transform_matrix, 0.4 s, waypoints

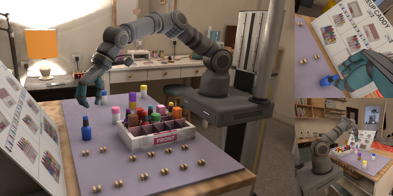R 652 159 133, 0 0 -100, 94 34 0, 22, tips 13 22 104, 18 57 105, 4 56 105. Base. Camera 767 843 377, -38 -87 -32, -92 39 2
matrix: -0.342 0.940 -0.004 0.652 0.940 0.342 0.002 0.159 0.003 -0.003 -1.000 0.133; gripper: 0.022; thumb: 0.013 0.022 0.104; index: 0.018 0.057 0.105; middle: 0.004 0.056 0.105
base: 0.000 0.000 0.000

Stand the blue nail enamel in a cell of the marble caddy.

matrix: -0.284 0.959 0.003 0.669 0.959 0.284 -0.004 0.153 -0.005 0.001 -1.000 0.113; thumb: 0.012 0.022 0.105; index: 0.018 0.057 0.106
